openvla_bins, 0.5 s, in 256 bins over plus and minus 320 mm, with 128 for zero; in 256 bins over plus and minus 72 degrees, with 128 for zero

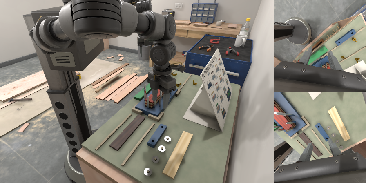R 94 41 660, 2 84 54, 58 43 -69, 52. L 60 -251 1097, 2 84 54, 100 -5 5, 53. Base. Camera 600, -2 -84 -54

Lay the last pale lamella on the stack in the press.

162 165 129 127 103 111 121 128 128 128 128 128 128 123 128 128 128
